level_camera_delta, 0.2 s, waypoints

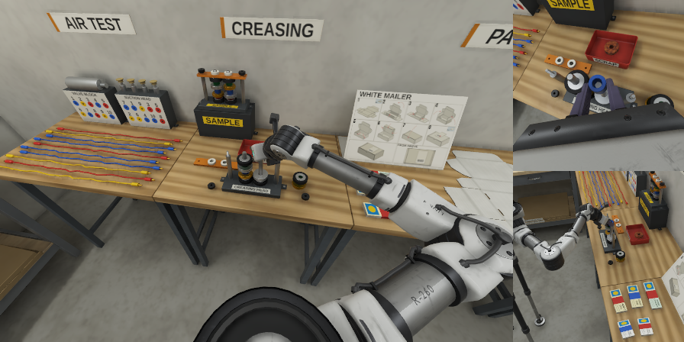R 19 435 521, -24 70 67, 94 0 33, 29. Base. Head 8 45. Camera 1456, 0 71 71, 100 0 0

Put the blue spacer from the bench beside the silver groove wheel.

R500519500500500500471 B500500500
